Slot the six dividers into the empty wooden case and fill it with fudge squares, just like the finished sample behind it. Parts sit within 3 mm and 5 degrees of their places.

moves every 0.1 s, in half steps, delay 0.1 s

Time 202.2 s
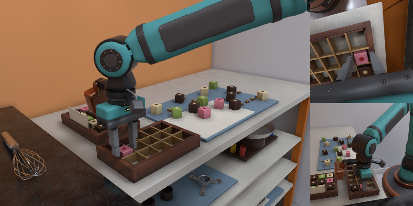C520 R479583396500600500427500432041

R506454510
R510440534500498500500
R518440568500496500500
R527454604500494500500
R534470629500492500500
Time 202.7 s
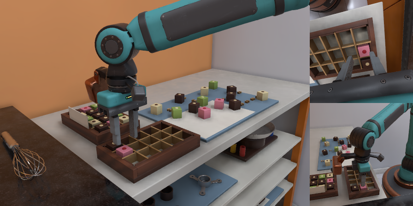C520 R480575401500600500428500431041

R537484642500492500500
R539492648500492500500
R540496649500492500500
R539498651502492501500
R539498651502490501500
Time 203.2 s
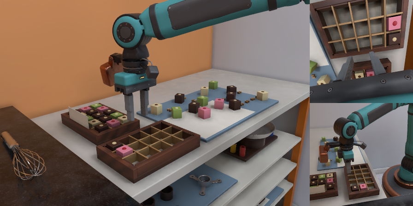C520 R487572427500600499431499427041

R539498651502490501500
R539498651
R540502649501492498500
R540508646503492499500
R535520627503492499500
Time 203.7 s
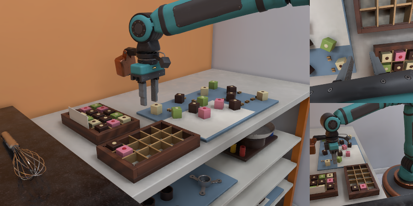C520 R495572457499600499436499424041

R526532594
R517534558
R509524528
hold
R503502502500500500500
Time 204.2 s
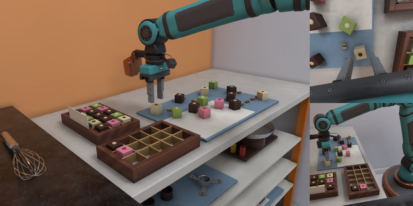C520 R499577475500600500438500421041

hold
hold
hold
R501508498
R501518498
R501526498
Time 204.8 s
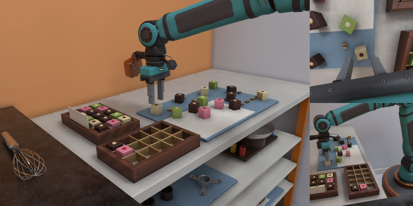C520 R499579475500600500438500421041

R502528501
hold
R503510499
hold
hold
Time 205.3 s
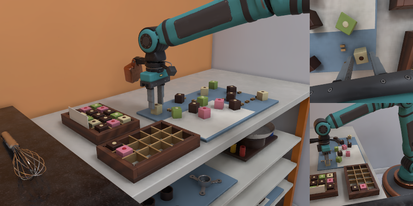C520 R499583475500600500438500421041

hold
R503496499500500500497
R503496499500500500496
R503496499500500500497
hold
R503498499500500500497
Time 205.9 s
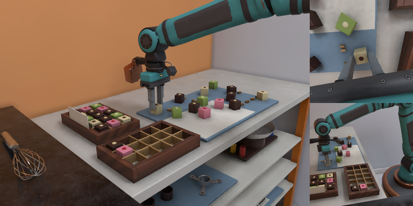C520 R499583475500600500438500421035

hold
R503498499500500500497
hold
R503496499
R503490499500500500497
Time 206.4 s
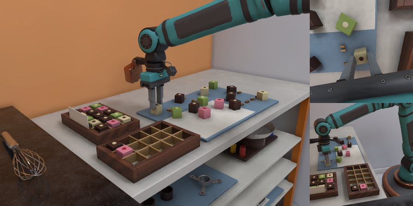C520 R499583475500600500438500421030

R503478499
R503452499
R500430496
R499420478
R495424453500502500500
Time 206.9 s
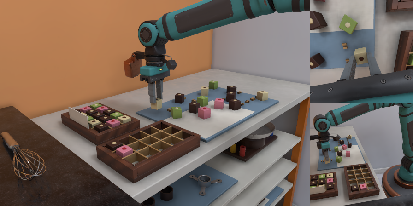C520 R499576475500600500438500421029

R491444416500504500500
R485462387500506500500
R483478367501508503500
R483488358499508502500
R483494355499508502500
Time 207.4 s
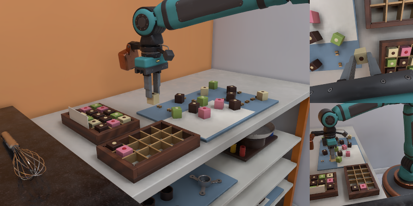C520 R496568457500600500436500423029

R483496355500508500500
R483498355500508500500
R483498355500508500500
R483498355499508502500
R483496355497508501500
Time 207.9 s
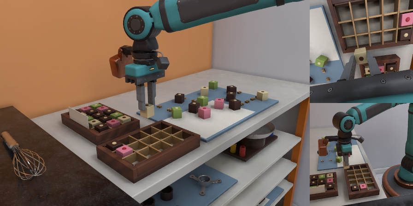C520 R492567429500600501432501427029

R484498354497508501500
R483498355498508499500
R483504358500508500500
R485512368
R487524395499504502500
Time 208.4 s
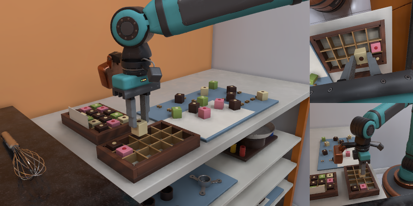C520 R488568401500600501428501431029

R492530426
R496526459497502501500
hold
hold
hold
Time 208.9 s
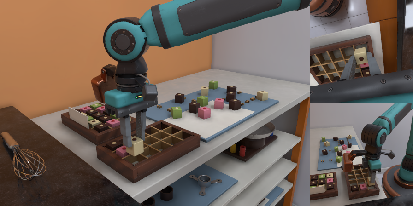C520 R486573389500600500427500432029

hold
R503516499
R503536499
R501554498
R501554498
R503540499
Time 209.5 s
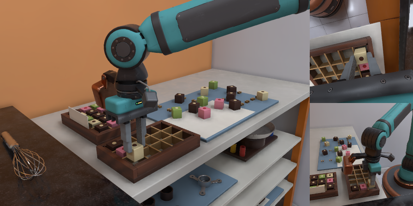C520 R486577389500600500427500432029

hold
hold
hold
hold
R503498499500500500512
hold
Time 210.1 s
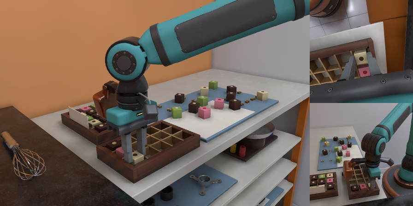C520 R486583389500600500427500432029

hold
hold
R501488498
R501472498
R507454509502506501500
R517440526502516501500
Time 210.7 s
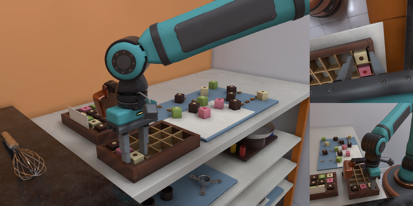C520 R486582389500600500427500432041

R531440553500528500500
R544452579500538500500
R554470599500544500500
R559484609500548500500
R563492614500550500500
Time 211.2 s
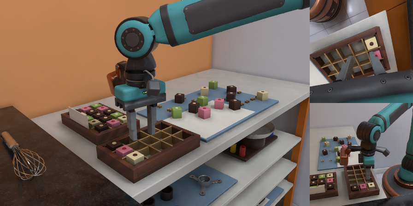C520 R492572399500600500416500446041

R565494615500550500500
R564496616501550498500
R562498615503550499500
R562498615503550499500
R564498616503550499500
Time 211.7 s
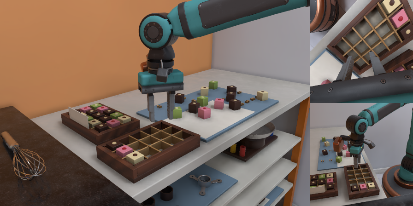C520 R504572421500600499403499477041

R564496616500550500500
R564498616500550500500
R564498616500550500500
R564498616503550499500
R564498616503548499500
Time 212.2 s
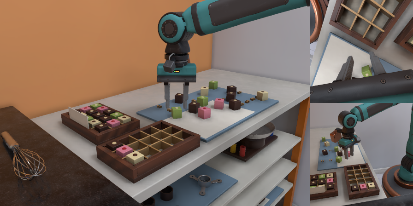C520 R516572444499600499401499511041

R564498616501548498500
R563502614501548498500
R562510613501550498500
R553522596501542498500
R541534573502530501500
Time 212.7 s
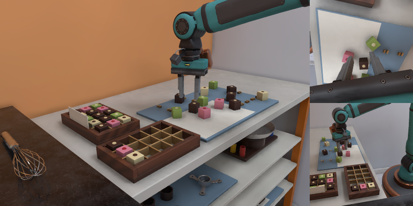C520 R528572466500600499410500543041

R527532546502516501500
R515522522
hold
hold
hold
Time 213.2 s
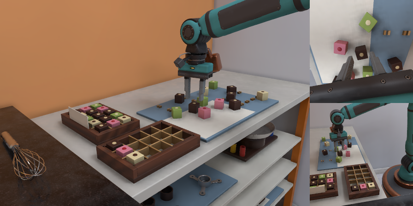C520 R533578476499600500417499555041

hold
R502508501
R502520501
R502528501
R503528499
R503520499
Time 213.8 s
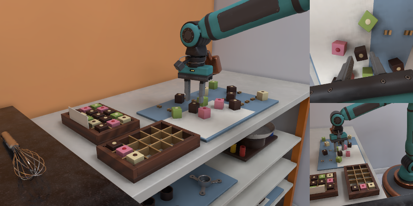C520 R533580477499600500417499555041

hold
hold
R501498498
hold
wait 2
R503498499500500500497
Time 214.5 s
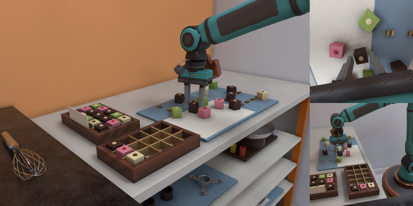C520 R533583477499600500416499555041

R503498499500500500496
hold
R503496499500500500497
hold
R501496498500500500497
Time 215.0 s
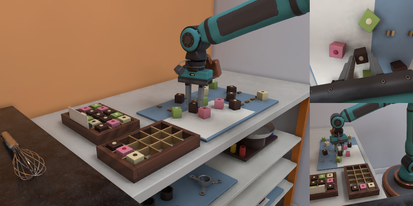C520 R534583477500600500416500555034

R501498498
R501498498500500500497
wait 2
R503496499
R503490499
R503478499
R503454499
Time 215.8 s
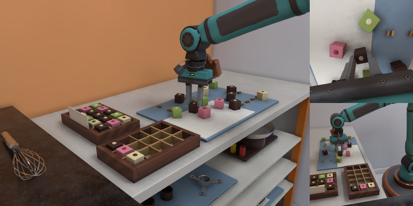C520 R534583476500600500416500555029

R499432497
R491422481
R478426459500504500500
R458442429500506500500
R443462404500510500500
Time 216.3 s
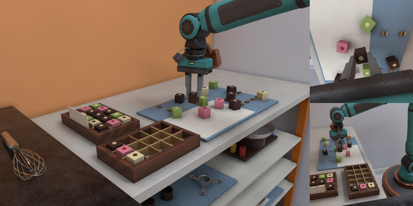C520 R532572474500600500417500555029

R431478388500510500500
R426490380500512500500
R426494378499512502500
R424498377499512502500
R425498375499512502500
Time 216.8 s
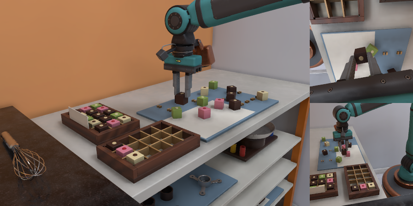C520 R519567454500600501421500561029

R425498375497512501500
R425498375497512501500
R426498378497512501500
R426498378500512500500
R426500378500512500500
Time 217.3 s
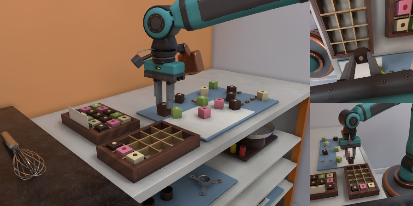C520 R504567431500600500426500567029

R427506379500510500500
R432514386499510502500
R446524410
R463532437
R481526466497502501500
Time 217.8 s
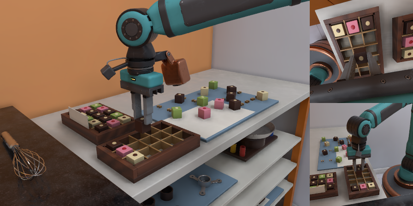C520 R490569408500600501431499573029

hold
hold
hold
R501498498
hold
R501500498
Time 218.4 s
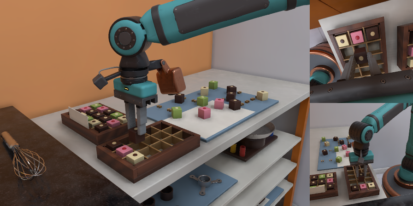C520 R487573404500600500432500573029

R501516498
R501536498
R501552498
R503554499
R503538499
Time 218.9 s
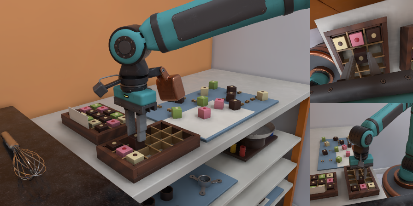C520 R486579404500600500432500573029

hold
hold
hold
hold
R503498499502500501512
hold
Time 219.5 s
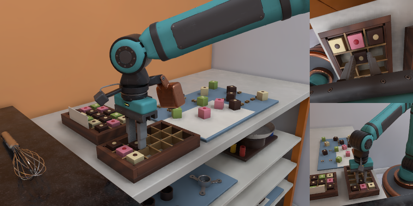C520 R487583404500600500432500573029

hold
R503496499500500500500
R503488499
R501472498
R508454510500498500500
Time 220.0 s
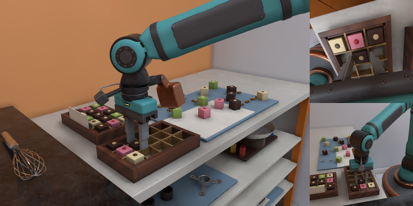C520 R487582404500600500432500573041

R518440529500496500500
R535442560500492500500
R550454589500488500500
R562470613500484500500
R568484626500484500500
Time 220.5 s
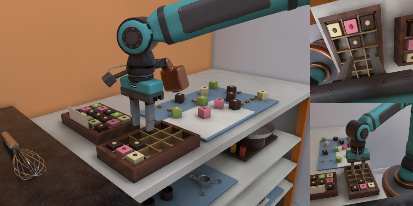C520 R492573413500600500429500570041

R572492630500484500500
R573496633502484501500
R573498633502484501500
R573498633503482499500
R573498633501482498500
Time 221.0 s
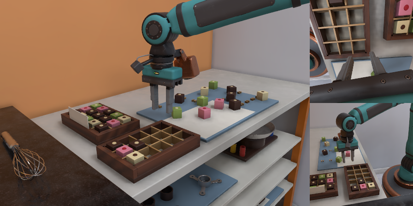C520 R505572439499600499421500562041

R573498633501482498500
R573498636503484499500
R573498636502484501500
R572498635502484501500
R573498633500484500500
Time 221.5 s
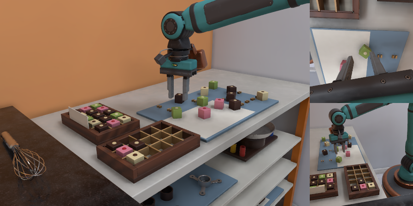C520 R519572465499600499415500552041

R573498633501484498500
R574498634503484499500
R573498633503482499500
R573498633503482499500
R572498635503482499500
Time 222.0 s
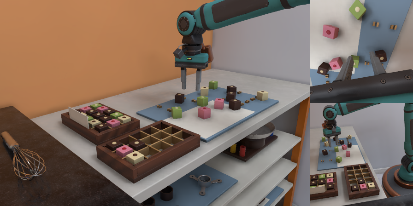C520 R533572490499600499409500542041

R572500635501484498500
R571504632500484500500
R570510627500484500500
R561522610502486501500
R547532583
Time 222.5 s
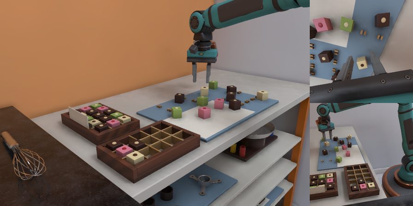C520 R547573516500600499405500531041

R528534551
hold
R507510509
hold
hold
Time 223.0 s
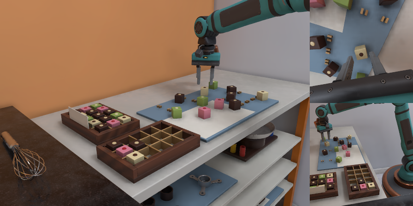C520 R552578525499600500404499528041

hold
hold
hold
hold
R499496497
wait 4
R500508500500498500500
R500520500
R500528500
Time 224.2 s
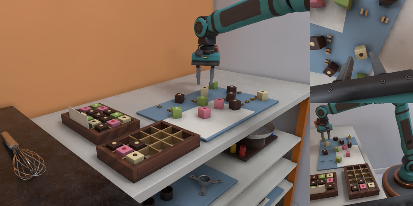C520 R551578525499600500404499528041

R501530498
R501520498
hold
R501502498
hold
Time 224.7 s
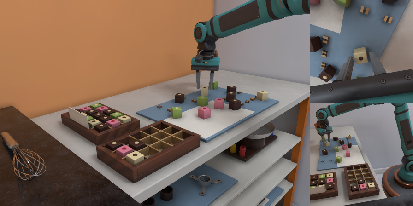C520 R551583525500600500404500528041

hold
R501498498500500500497
R501498498500500500496
R501498498500500500497
hold
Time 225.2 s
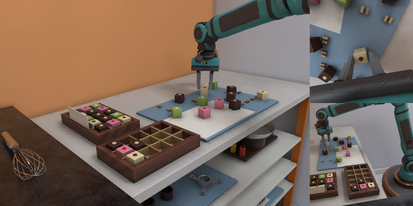C520 R551583525500600500404500528035

R501498498500500500497
hold
R503496499500500500497
hold
R503496499500500500497
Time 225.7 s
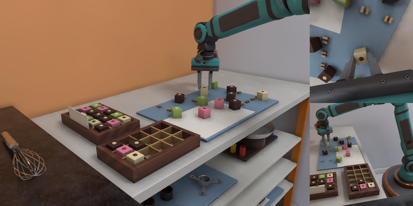C520 R551583525500600500404500528030

hold
R501494498
R501486498
R501468498
R501442498
R494424490500496500500
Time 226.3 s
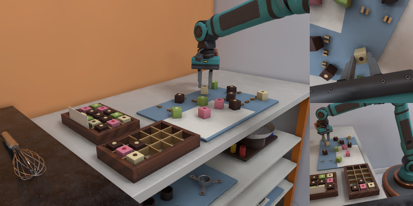C520 R551581525500600500404500528029

R482420471500490500500
R466432443500482500500
R449452412500476500500
R436470391500472500500
R427484379500470500500
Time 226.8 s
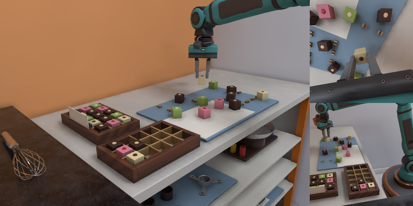C520 R546568516500600500402500519029

R425492375500468500500
R423496374500468500500
R426498373499468502500
R424498372499468502500
R426498373499468502500
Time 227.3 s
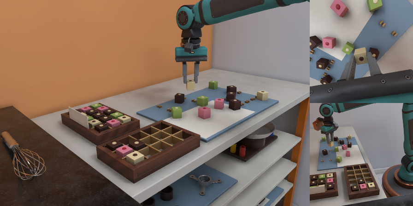C520 R531567492500600500400500497029

R423496374499468502500
R425498375500468500500
R425496375499468502500
R426496373499468502500
R426496373499468502500
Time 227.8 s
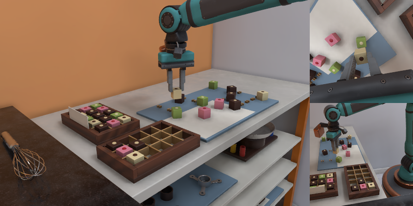C520 R515567468500600500403500475029

R426498373499468502500
R425498375500468500500
R425498375500468500500
R425498375500468500500
R425498375497468501500
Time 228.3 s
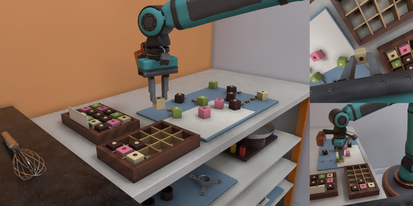C520 R500567444500600501411501455029

R425498375497468501500
R427502376497468501500
R427508379499468502500
R439518395499474502500
R453528422499482502500
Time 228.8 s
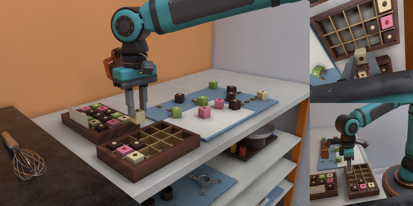C520 R485568420500600500423501437029

R471530451
hold
R495508488
R500500496
hold
